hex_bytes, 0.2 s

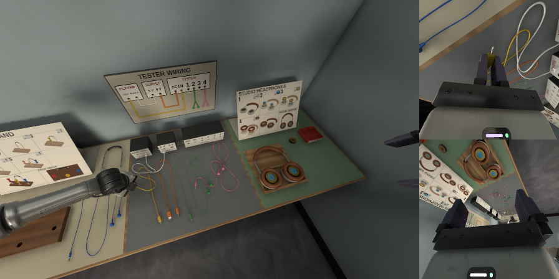R 480 315 156, -16 96 23, -20 20 -96, 94. L -373 671 212, -7 97 23, 39 -18 90, 11. Base. Head 0 54. Camera 736, 0 81 58, 100 0 0

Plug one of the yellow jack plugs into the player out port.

8008008008008008000008EC95284989972CBBDFFF800800800800800
